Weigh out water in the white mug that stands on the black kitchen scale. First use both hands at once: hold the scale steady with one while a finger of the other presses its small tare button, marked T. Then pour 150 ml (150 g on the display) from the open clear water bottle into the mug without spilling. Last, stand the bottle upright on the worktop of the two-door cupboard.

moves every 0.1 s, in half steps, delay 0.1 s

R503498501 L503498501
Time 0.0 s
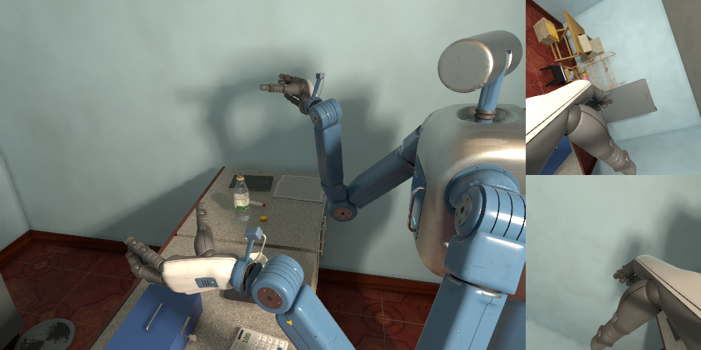C527 R509578594411486544544503590136t521485675i530648677m506649678r482650673l460647646e575693567 L445614417449483585585475546137t521515675i530352677m506351678r482350673l460353646e571703357

R503494501 L503492501
R504484503e502486499 L503482501e496484502
R504468503e504470500 L503466501e498468501
R505452502e502456499 L504452500e496454502
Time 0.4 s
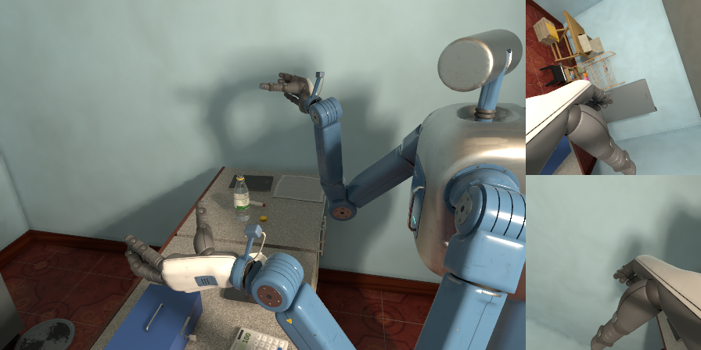C527 R509576594411486544544502590136t521485675i530648677m506649678r482650673l460647646e575692567 L445612416449483585585475546137t521515675i530352677m506351678r482350673l460353646e571702357

R507444501e493448499 L505442502e489450501
R504444500e490448498 L504442503e487450502
R501450502e497452499 L503448501e492452502
R501454502e500456500 L503452501e496454502
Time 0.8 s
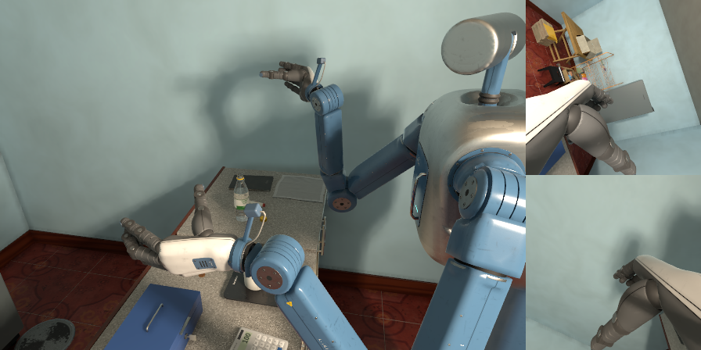C527 R509566594411486544544502590136t521485675i530648677m506649678r482650673l460647646e573682567 L445602417449483585585475546137t521515675i530352677m506351678r482350673l460353646e570693357

R504454503e503458501 L503454501e497456504
R505452502e500456500 L504452503e496456502
R505454502e502458499 L503454501e497456504
R504456500e504458500 L504454500e499456503
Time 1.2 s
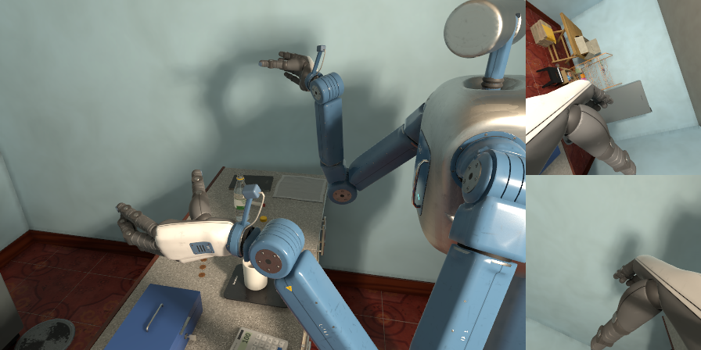C527 R509557594411486544544502590136t521485675i530648677m506649678r482650673l460647646e573673567 L445593417449483585585475546137t521515675i530352677m506351678r482350673l460353646e570684357

R503458501e504460500 L503456501e499456503
R504464503e510464502 L504462503e504458503
R504476503e513476500 L504474503e506468504
hold
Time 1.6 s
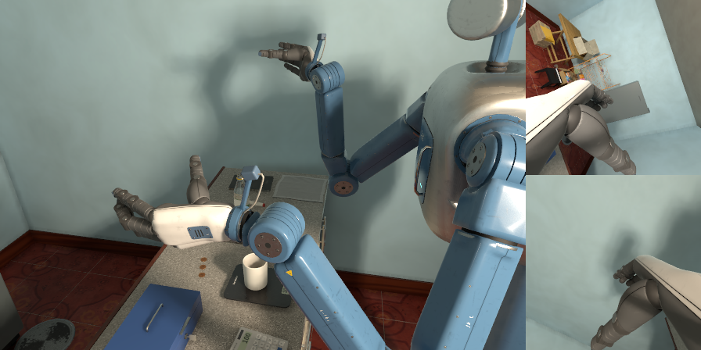C527 R509549594411486544544502590136t521485675i530648677m506649678r482650673l460647646e574664567 L445585417449483585585475546137t521515675i530352677m506351678r482350673l460353646e570675357

hold
hold
hold
hold
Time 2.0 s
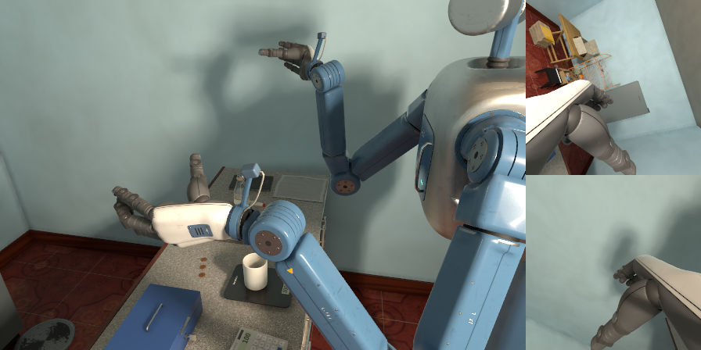C527 R509549594411486544544502590136t521485675i530648677m506649678r482650673l460647646e575663567 L445585417449483585585475546137t521515675i530352677m506351678r482350673l460353646e572673357

hold
Rt520512503i501508497m500504500r500501500
Rt564550497i503525488m500520497r499510497l499502499
Rt584593473i506544472m500538490r497525490l495505497
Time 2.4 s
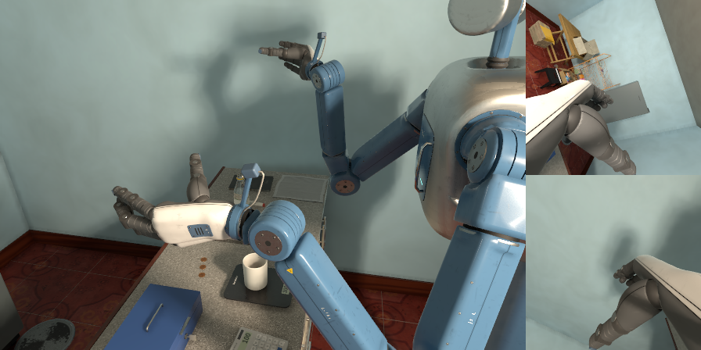C527 R509549594411486544544502590136t533490677i530653675m506652678r482650673l460647646e575663567 L445584417449483585585475546137t521515675i530352677m506351678r482350673l460353646e572673357

Rt558621444i506542469m501551478r494544475l489516488
Rt501614434i505534469m501545472r495535479l486525477
Rt473572456i503516483m500527479r496528478l488521480
Rt476531482r498511490l493513486
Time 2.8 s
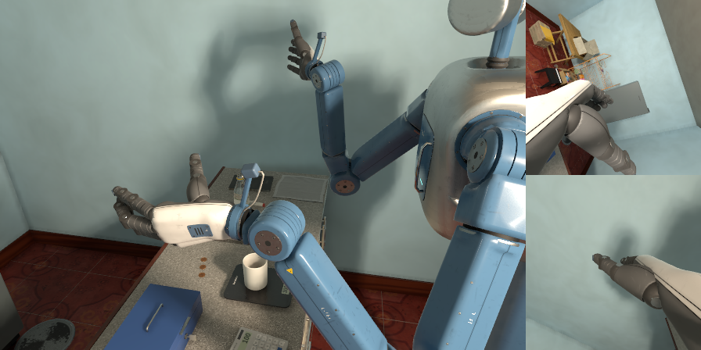C527 R509548594411486544544503590055t603628616i537698644m506710653r476695649l449665633e575663567 L445584417449483585585475546137t521515675i530352677m506351678r482350673l460353646e572673357

Rt493502501i496490510m500495505r499505495l496507491
Rt495483513i488454532m499445530r501471520l499497502
Rt484463518i486408537m500376514r505406526l506449523
Rt467446511i492389521m502364462r509365481l519398503
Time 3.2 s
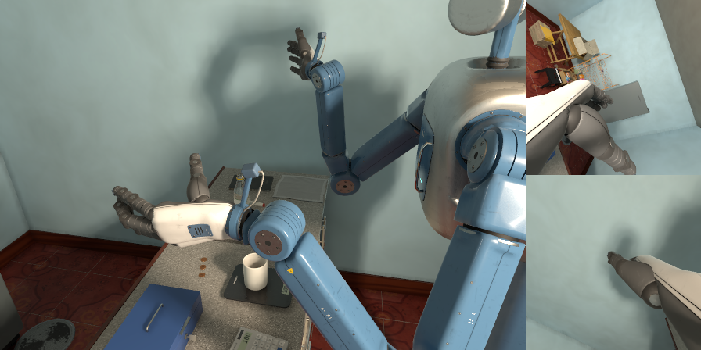C527 R509549594411486544544502590021t582633618i529671666m505681671r476685656l444666630e575663567 L445584417449483585585475546137t521515675i530352677m506351678r482350673l460353646e571673357

Rt453438493i499416502m504410434r509391433l522395457
Rt466456491i503456493m503469449r505451429l511438439
Rt481476492i501488497l507486456
Rt493495497i500496499m500498491r500500490l505500488
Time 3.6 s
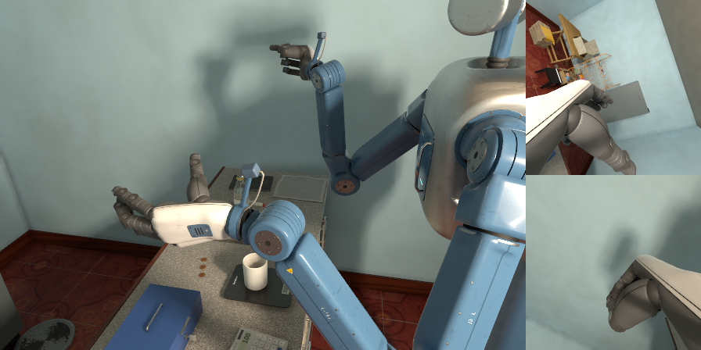C527 R509548594411486544544502590000t536568617i525570677m509562613r486557599l466553594e575663567 L445584416449483585585475546137t521515675i530352677m506351678r482350673l460353646e571673357

R503500501t496497497m500500494l502501494 L505498502t500499500i500501500m500501500r500501500l500501501
R495518494505494496500i500498500r500500499l501501497 L512510506493502503500t500496501i500504501m500505500r500505500l500503502
R486542485513488489500t498498499i500499500 L519526511486506507500t500492501i500507501m500508500r500508500l500506503
R480564476520484486500e592546533 L528542517479510508500t500490501i500510501m500510500r500510500l500507504
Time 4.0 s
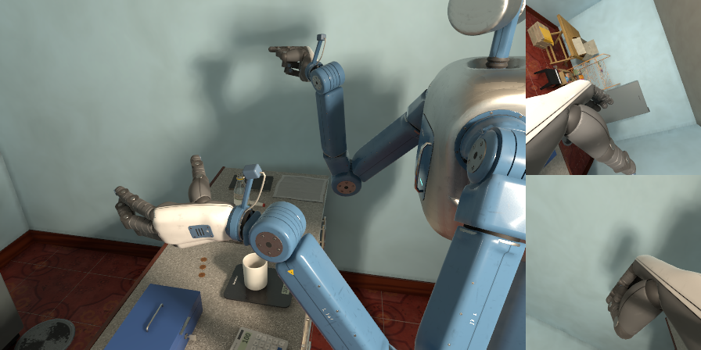C527 R508550594411487543543501590000t531564614i524569677m509562606r485557594l469555585e576664567 L446585417450484585586476546137t521514676i530353677m506353678r482352673l460354647e572673356

R477576471523480484500e610546544 L535550521476512510500t500489500i500510500m500511500r500511500l500507504
R474584468524478482500e620540551 L538556524472512511500t500490500i500510500m500511500r500511500l500506503
R471590467525476479500e623530552 L536558525471514509500t500490500i500510500m500511500r500511500l501508503
R470592466525474479500e620518555 L537560526469514510500t500490500i500510500m500511500r500510500l501509503
